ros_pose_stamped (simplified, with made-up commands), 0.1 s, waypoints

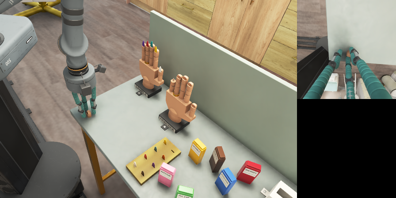R 352 23 23, 0 0 -100, 100 8 0, 30. Base. Camera 625 -529 682, -5 70 -71, 99 11 4
pose: {position: {x: 0.3525, y: 0.0229, z: 0.0229}, orientation: {x: -0.678, y: -0.735, z: 0.002, w: 0.001}}
gripper: {position: 0.0302}
base: {forward: 0.0000, left: 0.0000, turn_left: 0.000}

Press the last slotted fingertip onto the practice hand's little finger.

pose: {position: {x: 0.3524, y: 0.0226, z: 0.0230}, orientation: {x: -0.678, y: -0.735, z: 0.001, w: 0.001}}
